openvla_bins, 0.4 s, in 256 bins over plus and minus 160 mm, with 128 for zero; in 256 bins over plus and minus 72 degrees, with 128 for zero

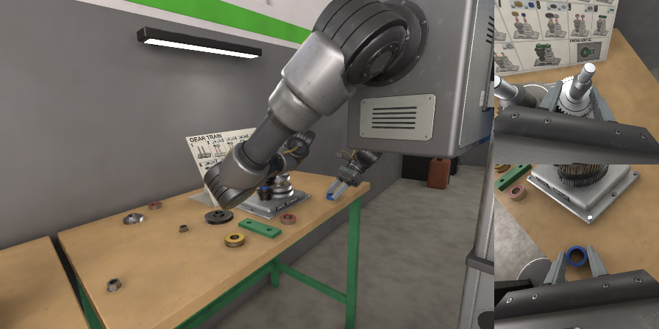R 331 116 959, -65 75 6, -16 -21 96, 38. L 117 9 950, -23 45 86, 94 -13 32, 52. Base. Camera 358, -6 -97 -22

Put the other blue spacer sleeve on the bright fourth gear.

128 128 128 128 128 128 1 131 126 125 128 128 128 119 128 128 128
